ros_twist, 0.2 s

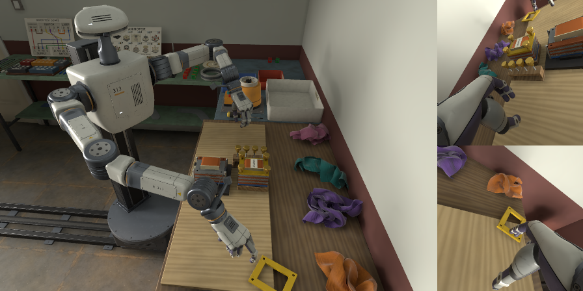R 805 -155 63, 0 1 -100, 99 11 0, 96, tips 15 -11 124, 23 104 125, 6 105 125, -10 40 66, -21 39 60. L 470 322 144, 0 0 -100, -96 28 0, 36, tips 15 -21 124, 24 -72 125, 6 -73 125, -10 -40 66, -21 -39 59. Base. Camera 1062 -536 807, -51 61 -61, 77 63 -2

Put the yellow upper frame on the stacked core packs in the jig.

right_twist: {linear: {x: -0.002, y: -0.009, z: 0.000}, angular: {x: 0.00, y: 0.00, z: -0.02}}
right_gripper: {position: 0.096}
right_thumb: {thumb_x: 0.000, thumb_y: 0.000, thumb_z: 0.000}
right_index: {index_x: 0.000, index_y: 0.000, index_z: 0.000}
right_middle: {middle_x: 0.000, middle_y: 0.000, middle_z: 0.000}
right_ring: {ring_x: 0.000, ring_y: 0.000, ring_z: 0.000}
right_little: {little_x: 0.000, little_y: 0.000, little_z: 0.000}
left_twist: {linear: {x: 0.006, y: -0.008, z: -0.001}, angular: {x: 0.00, y: 0.00, z: 0.00}}
left_gripper: {position: 0.036}
left_thumb: {thumb_x: 0.000, thumb_y: 0.000, thumb_z: 0.000}
left_index: {index_x: 0.000, index_y: 0.000, index_z: 0.000}
left_middle: {middle_x: 0.000, middle_y: 0.000, middle_z: 0.000}
left_ring: {ring_x: 0.000, ring_y: 0.000, ring_z: 0.000}
left_little: {little_x: 0.000, little_y: 0.000, little_z: 0.000}
cmd_vel: {linear: {x: 0.000, y: 0.000}, angular: {z: 0.00}}
